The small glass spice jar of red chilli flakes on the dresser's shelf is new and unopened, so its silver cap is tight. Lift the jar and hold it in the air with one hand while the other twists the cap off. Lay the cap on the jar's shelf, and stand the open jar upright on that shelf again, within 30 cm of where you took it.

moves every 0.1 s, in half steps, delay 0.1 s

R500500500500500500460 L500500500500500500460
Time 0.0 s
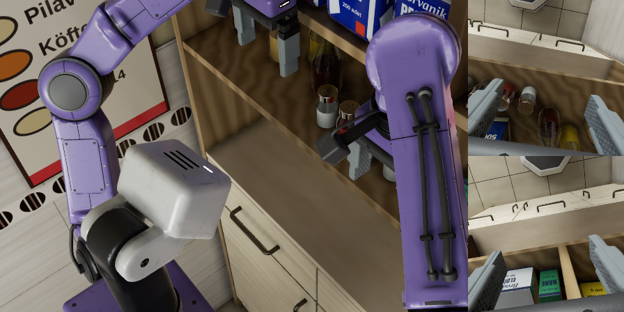C549 R535644357500600500441500581094e531631284 L500644429500600500441500580094e431633408

R500502500499498499460 L499500499501500499460
R500504503499494496471 L499500499503500497460
R500512506496488490500 L497500497503500494500
R499520510494480483500 L493500496506500492500e474514525
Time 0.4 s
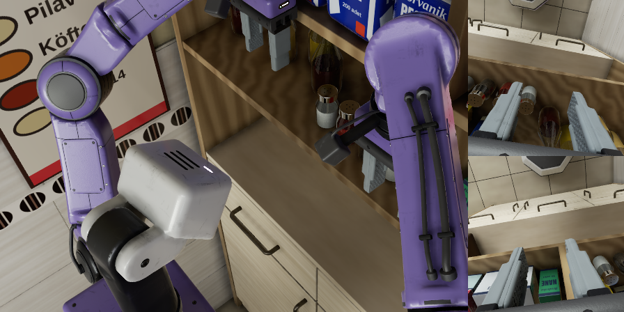C549 R535644357501600500439501580044e531631284 L500644428501600501441500580052e431633409

R500530517489470475500 L490500493510504487500e463522537
R500540525485458465500 L486500491516512482500e453528544
R501548533479446456500 L483500489520528480500e448534546
R500554540475436449500e511512542 L479502487524546479500e445538546
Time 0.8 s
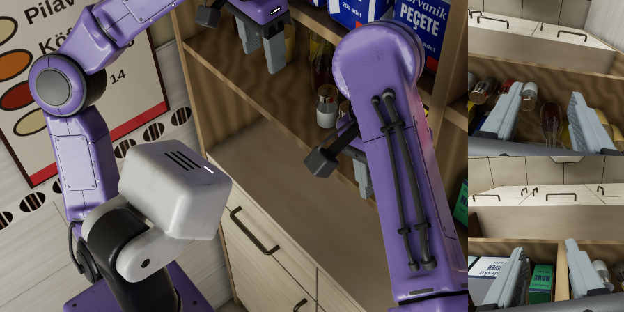C549 R535649360516599495428515568044e532632287 L498644427508599507443499582052e426635413

R500556545468426445500e503510545 L477504486528568483500e448540544
R500556551463420443500e491508548 L477506483533590490500e452540539
R497554557458416440500e490508552 L477506483535606499500e460536534
R496552564452414440500e491512557 L477508483538618507500e467530527
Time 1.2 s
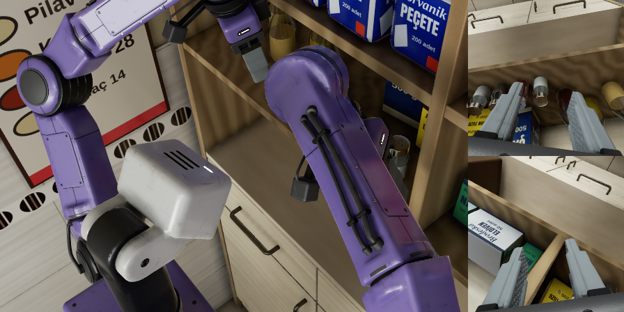C549 R535658367548587491417548529044e533633294 L495645425522596516478489597052e417642421

R493550569446412438500e488514559 L482512484540622514500e474526520
R490548575441412438500e487518564 L484514487540624520500e483520517
R483546582435410435500e484520564 L490514490538624524500e497522523
R477544590431410433500e486524568 L492512491537624526500e503520523
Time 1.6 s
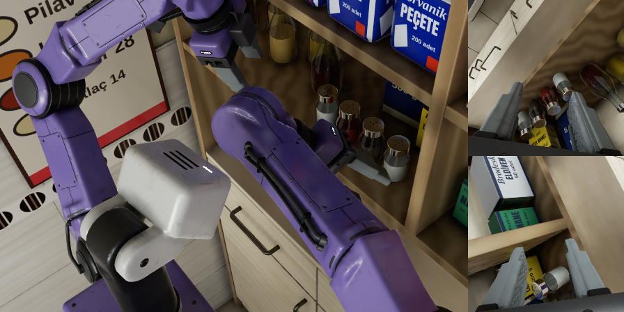C549 R534667378577564499438574473044e531635303 L492647423528594520544469584052e412646425

R470540597425410430500e488532571 L496512496535624527500e503516517
R466538605422412428500e494540571 L497512497535624527500e501512513
R461536606421418426500e501546569 L500510500537624528500e499508507
R459532603424424429500 L500508500537624528500e497504503
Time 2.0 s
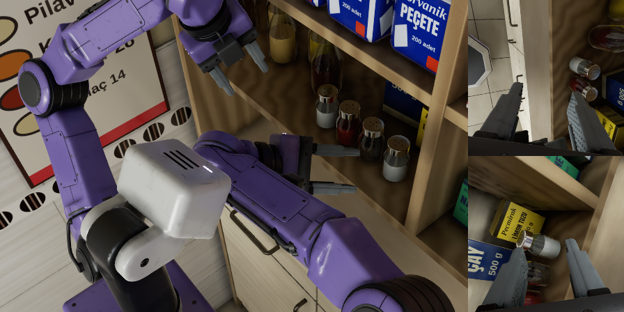C549 R529673394591534522493565425044e529640314 L491649422528594520590467529052e412649428

R460526593431434433500 L500506500535622527500e500504506
R463522585441442440500 L501504499534618526500
R470516572451452447500 L501502499531606523500
R474514559461462457500 L501502499527592518500
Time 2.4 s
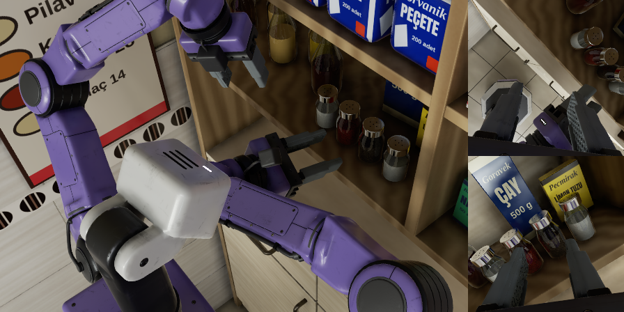C549 R522678409588514546542526413044e532651326 L491650422527594520590482460052e412650428

R480508542470472467500 L499500499520570514500e501504501
R486504528479480476500 L499500499516550510500
R491502517 L499498499508528506500
R497500508494494491500
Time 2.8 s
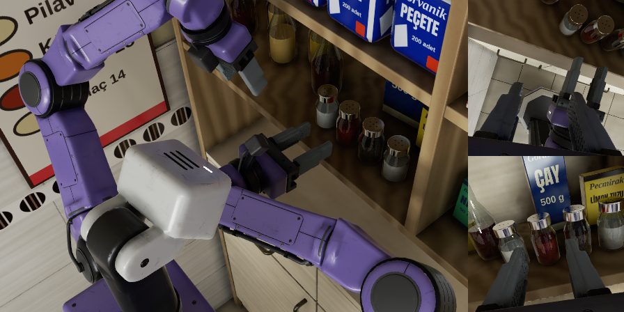C549 R519679416581508558558502418044e537659331 L491650422528594520568495427052e412650428

L501498499501504501500
L500500500
R500500500
hold
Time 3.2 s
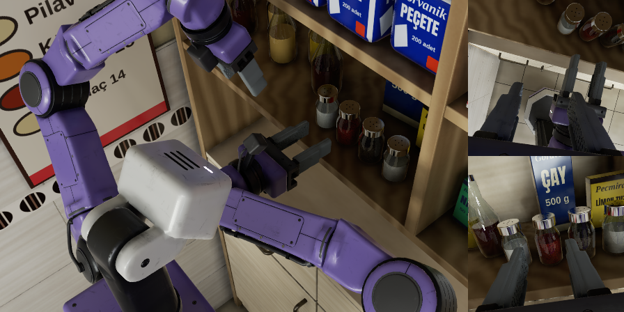C549 R519679417580506559559500419044e537660331 L491650422527594520566497425052e412650428

R501500501499500501500
R508504506499500504500
R517508511496500507500
R534516523491500511500
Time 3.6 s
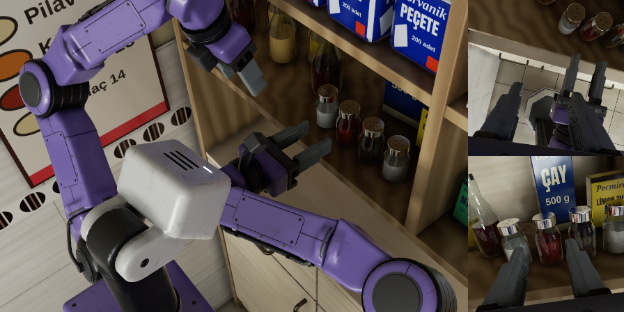C549 R519680418580508559559500419044e537660331 L491650422527594520566497425052e412650428

R547522533489500517500e530528502 L501500499
R556528540486500520500e533536502
R558530541486500520500e531538503
R555530538489498514500
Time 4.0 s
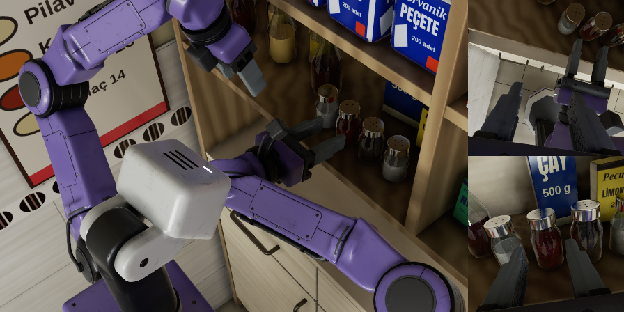C549 R526683423579519558559500419044e541664331 L491650422528594520566497425052e412650428

R548526534493498510500
R539520528
R531512523499500504500
R521506516
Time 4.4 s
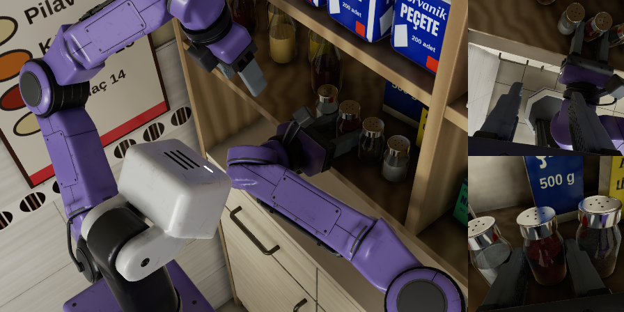C549 R534687428578525558559500420044e544668332 L491650422527594520566497425052e412650428

R516502510
hold
hold
hold
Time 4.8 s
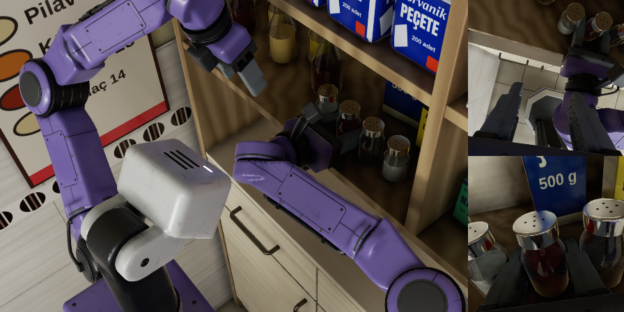C549 R536688430578526557559500420044e544669332 L491650422527594520566497425052e412650428

R500500500500500500460
R500500500500500500460
R500500500500500500490
R500500500500500500490
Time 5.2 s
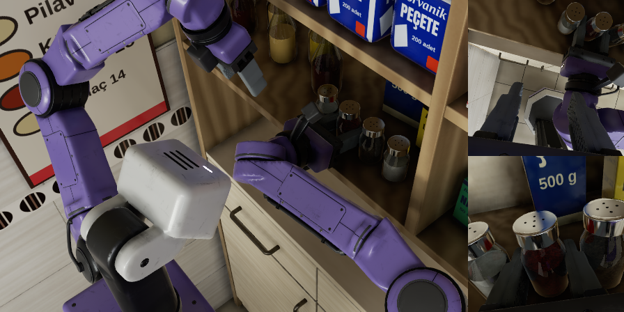C549 R537688430578526557559500420041e544669332 L491650422527594520566497425052e412650428

R500500500500500500490
hold
hold
hold
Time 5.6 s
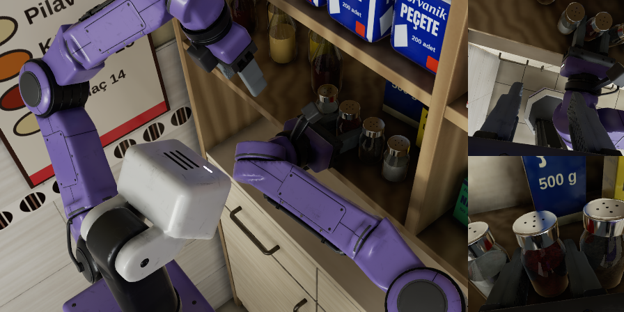C549 R537688430578526557559500419041e544669332 L491650422527594520566497425052e412650428

hold
R499496499 L500500500501508501500
R496490496e501502501 L500500500504516504500
R487482490 L500500500510534507500
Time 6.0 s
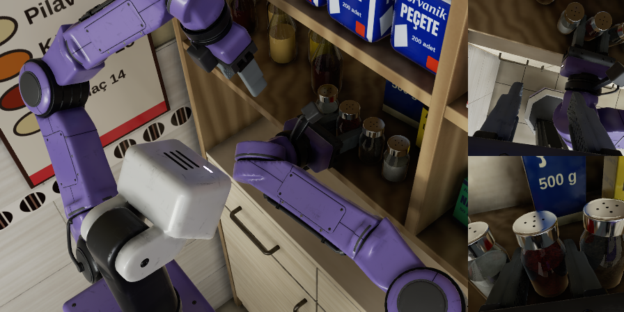C549 R536688430578526557559500420041e544669332 L491650422527594520565497424052e412650428

R477476483 L499498499516552510500
R463472472 L500500494521576516500
R449472463501498499500e490478493 L500500492525594523500e507500501
R435480452500490500500e499478487 L501502484528612528500
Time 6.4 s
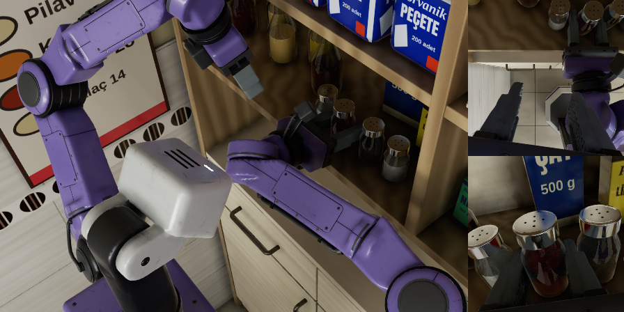C549 R533684427577526557559500420041e544668331 L491650422528594520539508408052e412649428

R422488445500480500500e510482479 L504506476530624533500
R415496437500464500500e531488466 L507512465527634535500
R408498433500448500500e551500455 L509518455522638537500
R404500429500428500500e575522442 L509524446517640537500
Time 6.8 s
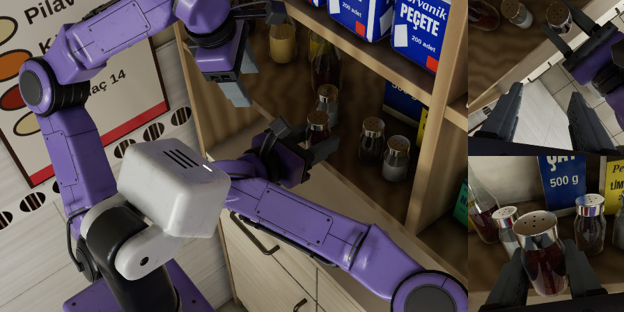C549 R520682419570526567569500428041e545664328 L491651418523596517469524408052e413648427

R403500430500414500500e591544430 L510530442513640538500
R410500435500406500500e599566421 L510536439508642537500
R417498442500404500500e595582417 L510540439504640535500
R431498450500412500500e581580420 L510540442498636530500
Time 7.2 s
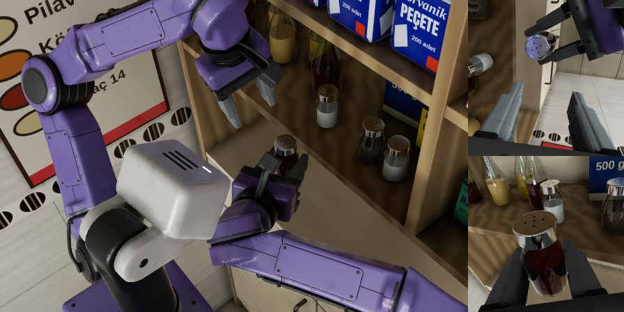C549 R505682408533527591594500466041e558669318 L493656409513599510410516460052e416645425

R442498459501426499500e562572430 L507538448496626524500
R456496470501444499500e541554448 L507532456496608518500
R469498480503462500500 L504528465494588514500
R482496490 L502520476496564510500
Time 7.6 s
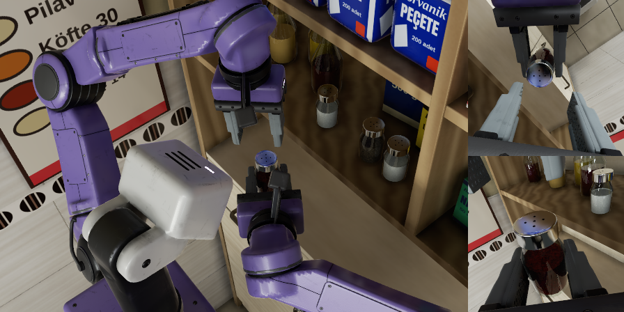C549 R496682401496527596600500504041e569681307 L494662400504600503404503526052e421644425

R492498494501490501500 L500514483496542507500
R497498497500496500500 L500506492497522503500
R499500499
hold
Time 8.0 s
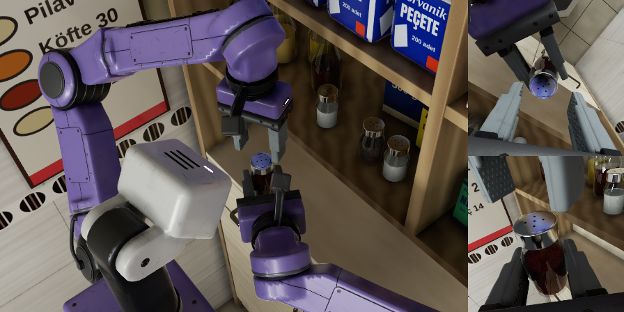C549 R494682400489526596599500511041e571683305 L495664398500600500413500549052e423644425

hold
L501508496500500500500
L501516493
L501528490
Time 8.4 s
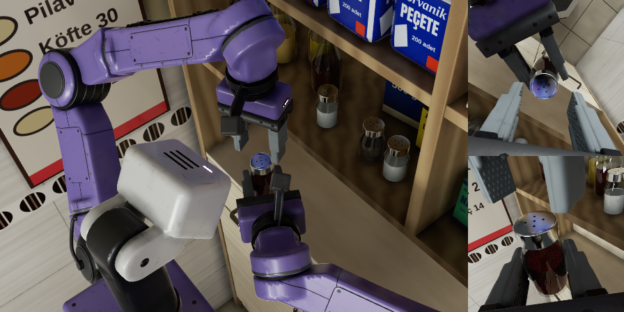C549 R494682400489526596599500511041e571683304 L495665397500600500413500549052e423644425

L501534490
L501532493
L500524497
hold
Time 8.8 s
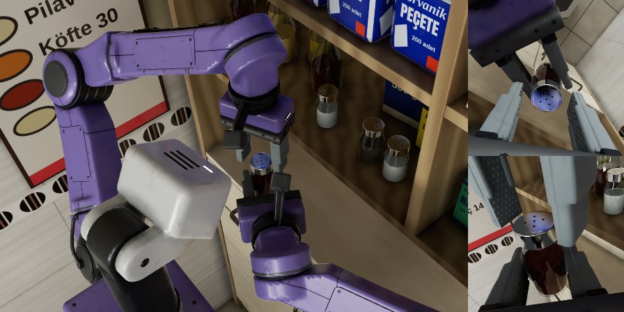C549 R494682400489526596599500511041e571683304 L495670396500600500413500549052e424646427

L500506500
hold
L501500499500500500460
L500500500500500500460
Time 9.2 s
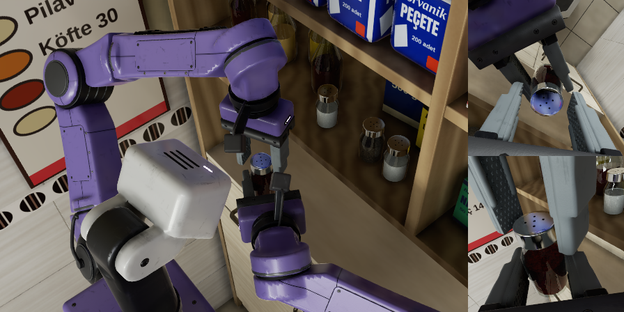C549 R494682400489526596599500511041e571683304 L495671396500600500413500549050e424647428

L500500500500500500465
hold
hold
hold
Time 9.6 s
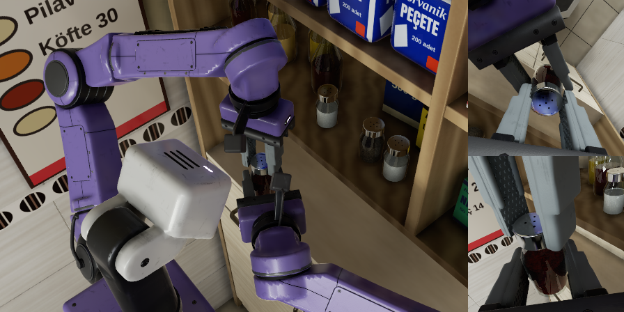C549 R494682401489526596599500511041e571683304 L495671396500600500413500549034e424647428

L500500500500486500500
L500500500500466500500
L500500500500432500500
L501498499500402500500
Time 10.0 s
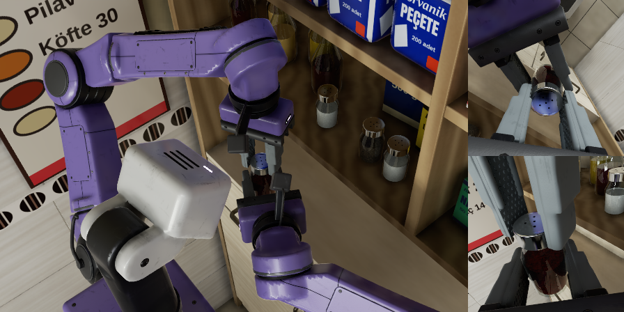C549 R494682400488526596599500512041e571684304 L495671396500600500409500541034e424647428

L500498500500374500500
L500498500500358500500
L500498500500350500500
L500500500500348500500
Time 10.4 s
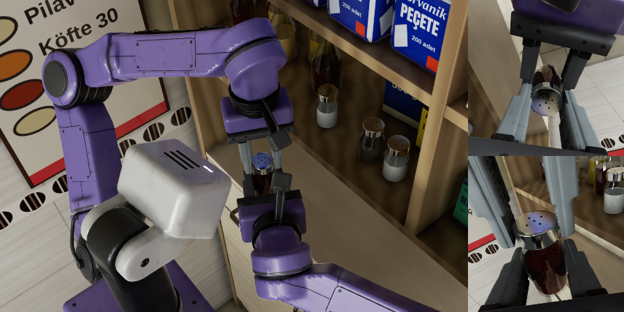C549 R494682401489526596599501511041e571683304 L495671396500600500403500475034e423646428

L501500499500346500500
L501500499500346500500
L501498499500346500500e506504506
L501498499500346500500e511512514
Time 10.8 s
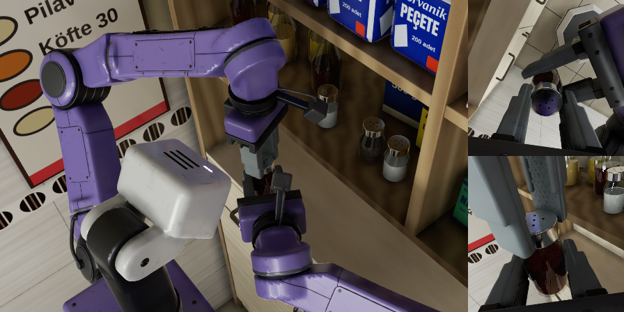C549 R495682401489526596599501511041e571683304 L495671396500600500455500410034e423646427

L500498500499346499500
L500500500499346499500
L500500500499346499500
L500498500500346500500
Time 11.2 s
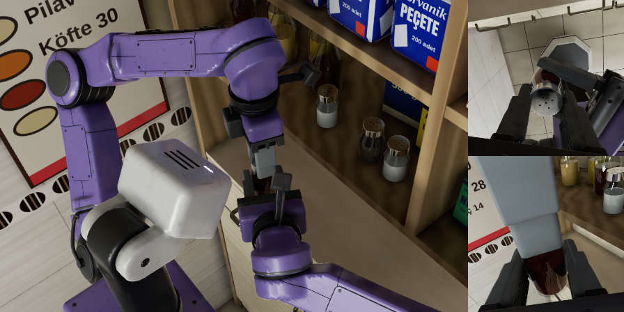C549 R495682401489526596599501511041e571683304 L495671396500600500538500408034e424647429

L501498499500344500500
L501498499499344499500
L501498499499346499500
L501498501499346499500
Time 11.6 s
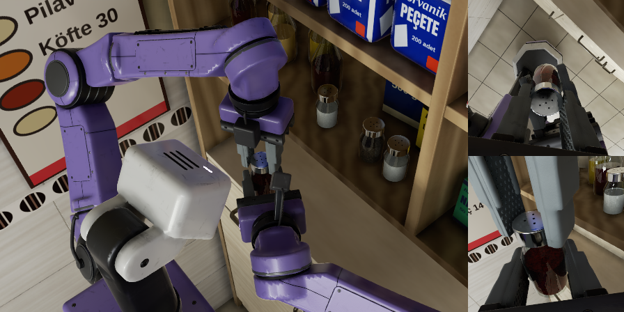C549 R494682400489526596599500511041e571683304 L495670396500600500595500469034e424647428

L501498501500346500500
L500498500500346500500
L500498500501346499500
L501498499501348499500
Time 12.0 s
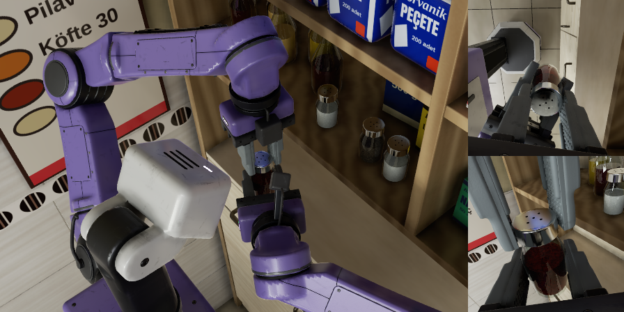C549 R494682401489526596599500511041e571683304 L495670396499600500586501552034e424646428

L500498500501356499500
R500500500 L500498500501370499500
L500494500501394499500
L500492500500420500500
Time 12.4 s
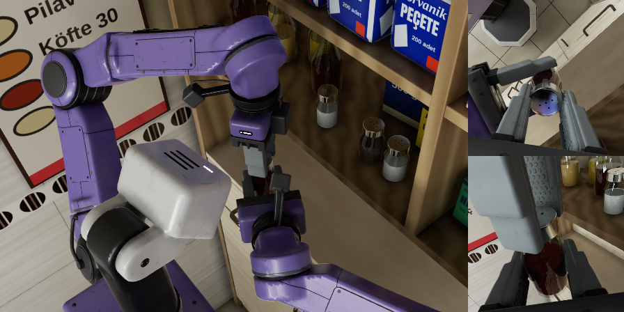C549 R494682401489526596599500511041e571683304 L495670396500600500524500597034e423646427

L500486500500452500500
L500484500
L500484500500492500500
L500486500
